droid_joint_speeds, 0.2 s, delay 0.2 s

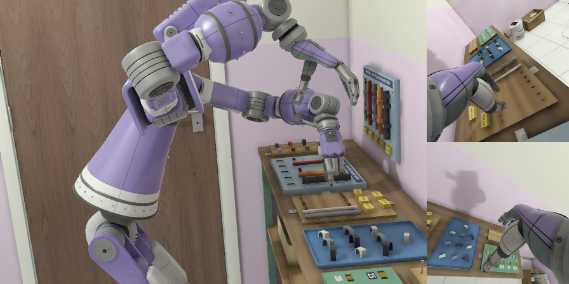R joints 41 112 9 110 97 -77 39, 423 -414 359, 0 0 -100, 96 -29 0, 96, tips 15 -12 123, 21 106 124, 4 106 125, -13 107 122. L joints 88 22 -68 86 86 -68 -36, 497 -44 52, -1 0 -100, 0 100 0, 15, tips 15 -26 125, 15 -69 125, 6 -43 73, -10 -40 66. Torso joints 442. Base. Camera 154 -1756 626, 1 97 -25, 100 -3 -8

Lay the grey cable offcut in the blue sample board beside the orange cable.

[0.00, 0.00, 0.00, 0.00, 0.00, 0.00, 0.00, 0.00, 0.000, 0.000, 0.000, 0.000, 0.000, 0.000, 0.000, 0.000, 0.000, 0.000, 0.000, 0.000, 0.04, -0.59, -0.10, -0.37, -0.22, 0.09, 0.19, 0.85, 0.000, 0.000, 0.000, 0.000, 0.000, 0.000, 0.000, 0.000, 0.000, 0.000, 0.000, 0.000, 0.000, 0.000, 0.000, 0.00]
